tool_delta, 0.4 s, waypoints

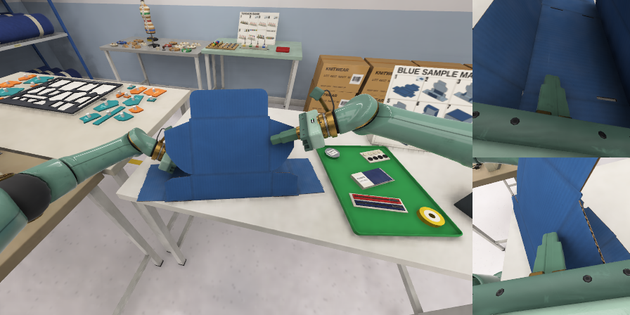R 112 321 407, -85 49 19, 21 0 98, 0. L -135 469 445, 86 51 0, 0 0 -100, 0. Base. Head 7 44. Camera 1287, 0 69 72, 100 0 0

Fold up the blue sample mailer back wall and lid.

R484478474492499505500 L509510529492497504500 B520483541
